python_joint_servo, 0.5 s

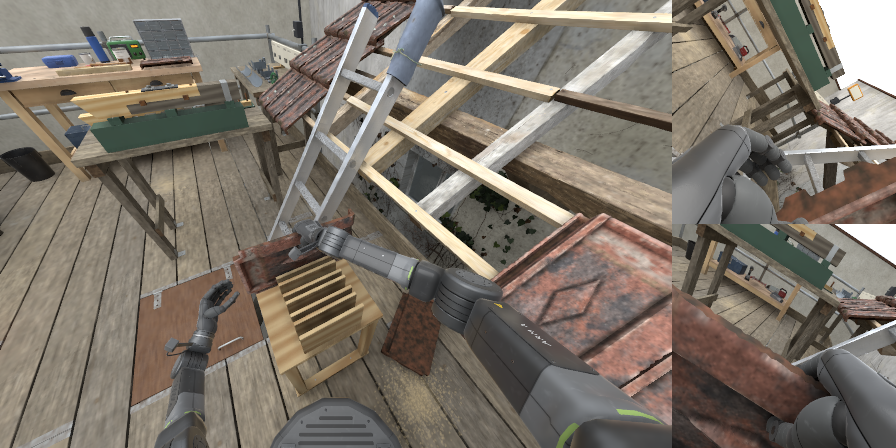R joints 62 6 -77 64 25 -30 48, 615 123 747, 21 30 -93, 82 46 34, 15, tips 17 39 124, 21 70 127, 4 68 127, -13 70 122, -29 71 110. L joints 11 5 36 49 126 -57 -39, 493 349 654, 71 -69 17, -70 -71 5, 47, tips 15 -16 124, 21 -77 126, 4 -78 125, -12 -78 122, -28 -80 109. Torso joints 242. Base. Head 0 40. Camera 126 3 1332, 70 0 -71, 0 -100 0
right.servo_j([1.076, 0.103, -1.351, 1.113, 0.432, -0.524, 0.840])
right.gripper.move(0.015)
right.move_thumb(0.017, 0.039, 0.124)
right.move_index(0.021, 0.070, 0.127)
right.move_middle(0.004, 0.068, 0.127)
right.move_ring(-0.013, 0.070, 0.122)
right.move_little(-0.029, 0.071, 0.110)
left.servo_j([0.191, 0.079, 0.630, 0.862, 2.193, -0.995, -0.676])
left.gripper.move(0.047)
left.move_thumb(0.015, -0.016, 0.124)
left.move_index(0.021, -0.077, 0.126)
left.move_middle(0.004, -0.078, 0.125)
left.move_ring(-0.012, -0.078, 0.122)
left.move_little(-0.028, -0.080, 0.109)
torso.move(0.242)
base.move(0.000, 0.000, 0.000)
head.move(0.000, 0.699)

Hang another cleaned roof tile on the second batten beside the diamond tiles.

right.servo_j([1.151, 0.149, -1.330, 1.252, 0.501, -0.647, 0.835])
right.gripper.move(0.000)
right.move_thumb(0.020, 0.066, 0.111)
right.move_index(0.021, 0.061, 0.125)
right.move_middle(0.005, 0.061, 0.125)
right.move_little(-0.028, 0.070, 0.110)
left.servo_j([0.191, 0.079, 0.632, 0.857, 2.194, -0.999, -0.680])
left.move_thumb(0.015, -0.015, 0.125)
left.move_middle(0.004, -0.078, 0.126)
torso.move(0.243)
